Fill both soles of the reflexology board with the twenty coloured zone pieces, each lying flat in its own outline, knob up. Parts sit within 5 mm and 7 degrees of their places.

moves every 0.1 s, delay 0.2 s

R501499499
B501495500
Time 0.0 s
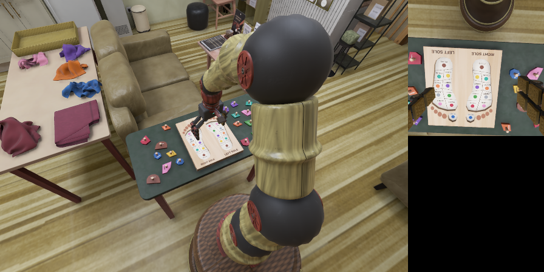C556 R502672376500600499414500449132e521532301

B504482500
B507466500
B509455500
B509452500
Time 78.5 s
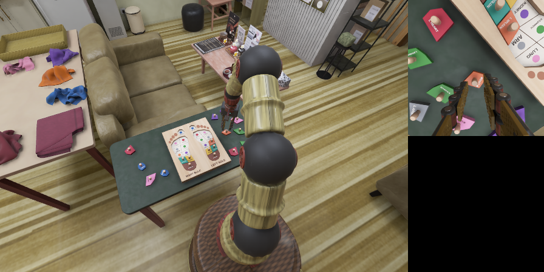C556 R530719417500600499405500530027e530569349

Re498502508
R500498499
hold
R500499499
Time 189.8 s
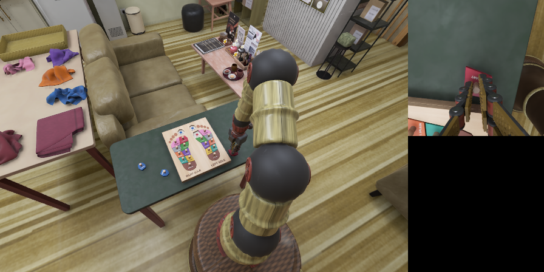C556 R538729384500600500558500418010e535565339

R489475505501508500500
R480468509500514500500
R470467514500522500500
R463471518500527500500
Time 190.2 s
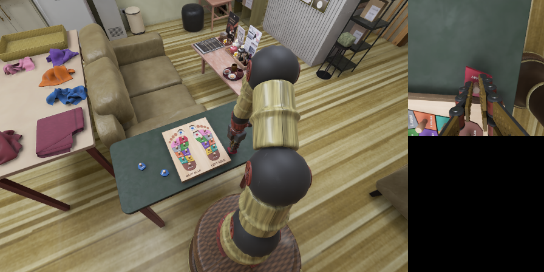C556 R533720386500600500548500412010e532559335

R460480521500530500500
R459488521500531501500
R459495521500531501500
R459497520500531501500
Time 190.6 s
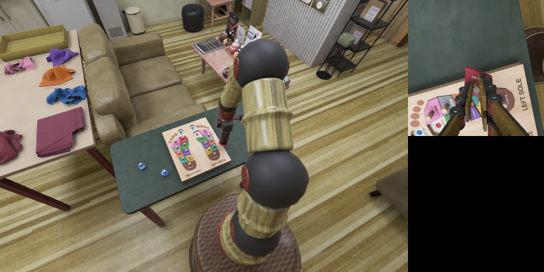C556 R520712394501600500514500401010e525556334

R459498520501531501500
R459498520501531501500
R460499519501530501500
R461500519500529501500
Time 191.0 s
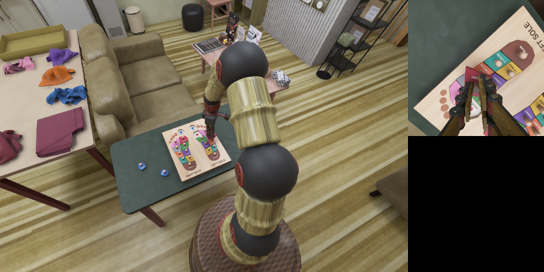C556 R501712403501600500464500407010e514560338

R467505516500525501500
R475509512500520500500
R486513507501512500500
R494514503501505501500
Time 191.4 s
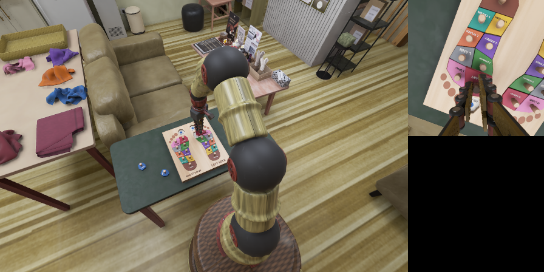C556 R487714410501600499433500425010e507566343

R499512499
R501507499
R501503499
hold
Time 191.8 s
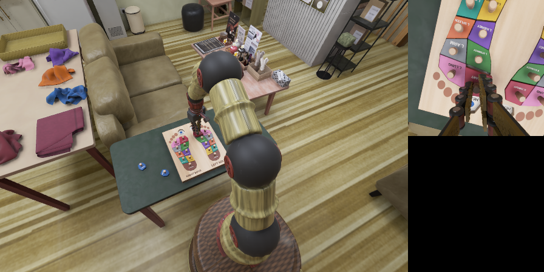C556 R485719411500600499430500428010e506570345

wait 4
R501498499
hold
hold
hold
R501499499
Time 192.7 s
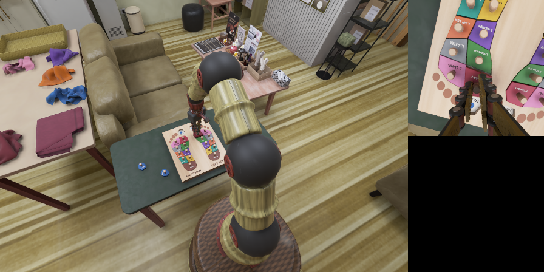C556 R485720411500600500430500428010e506570345

R500500499500501500500
R500502499
R500503499
R500504499
R500504499
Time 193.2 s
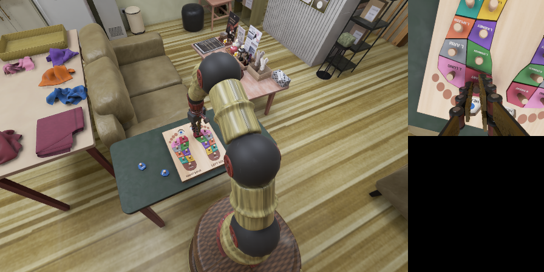C556 R485721411500600499430500429010e506571346

R501503499
R501503499
R500502499
hold
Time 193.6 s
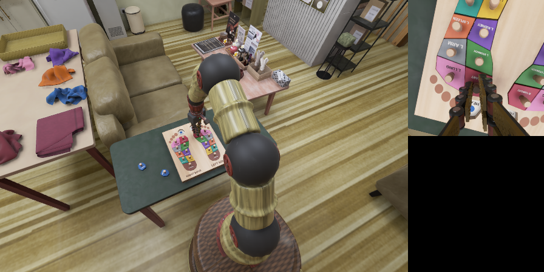C556 R485723411500600499430500429010e505572347

R500499499500500500510
hold
hold
hold
hold
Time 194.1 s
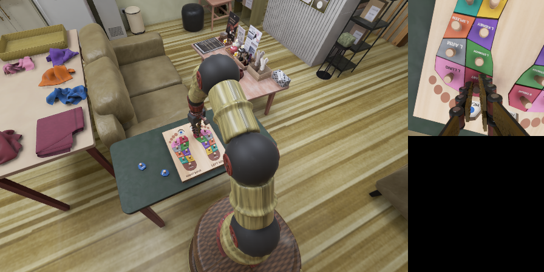C556 R485724411500600499430500429010e505573347

hold
hold
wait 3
R501492499
R500485499
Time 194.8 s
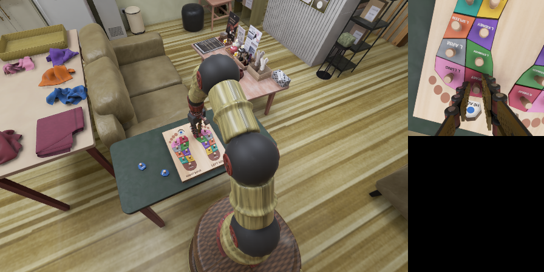C556 R485724411500600499430500429020e505573347

R499479498
R498479495500501500507
R493484488500504500500
R486491479500507500500
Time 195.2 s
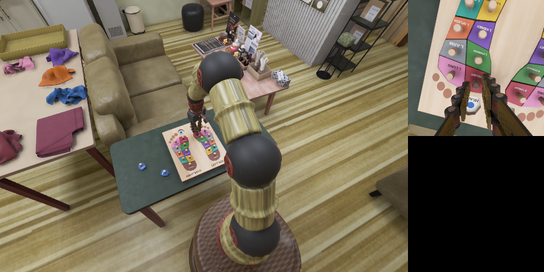C556 R485717410500600499429500429020e506568344

R478497468500510500500
R473498462500513500500
R471499457500514500500
R471498457500515500500
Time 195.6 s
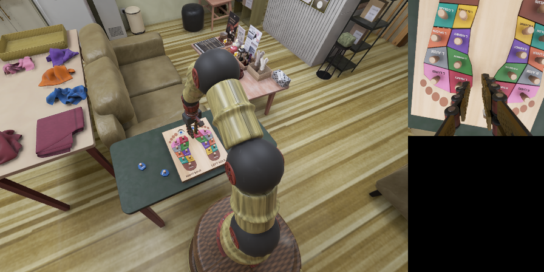C556 R478715401500600500422500438020e503565339

R471498457500515500500
R472499457499514500500
R472499457499514501500
R471498458499515501500
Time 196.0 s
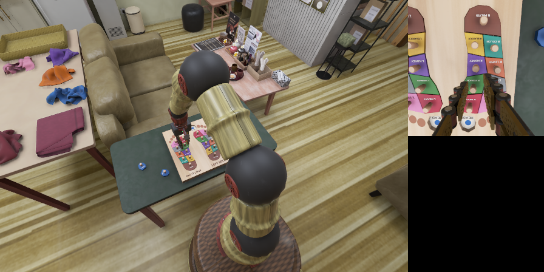C556 R466715383501600501410501456027e497560331

R472499458499515501500
R472499458500514501500
R473501459500514501500
R475503462499513500500
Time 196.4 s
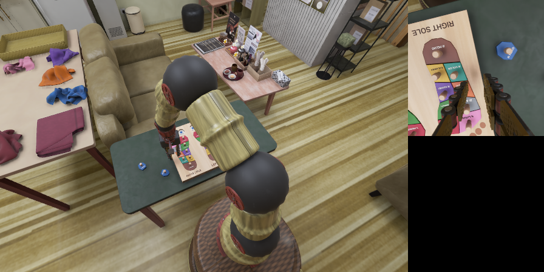C556 R455715366501600500403501476027e490558322

R480506470499510500500
R486508479499507501500
R494507489499504501500
R499505496
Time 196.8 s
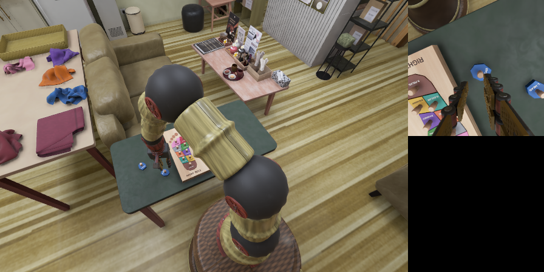C555 R445717352502600501400502492027e483557315

hold
hold
hold
hold
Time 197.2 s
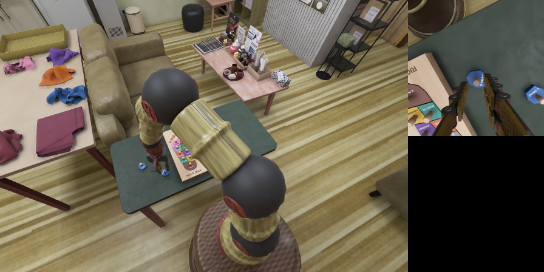C556 R444720350501600500400501494027e481559314

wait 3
R502499501
hold
hold
R501498499
hold
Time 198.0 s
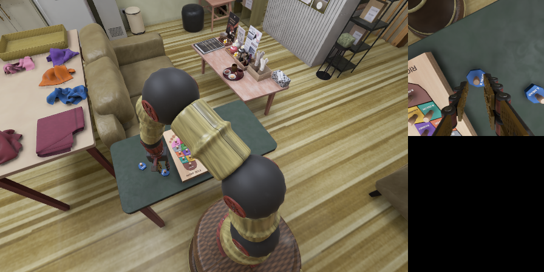C556 R444720350501600500400501494027e481559314

R501502499
R501508500
R501514500
R501516500
R502514499500500500493
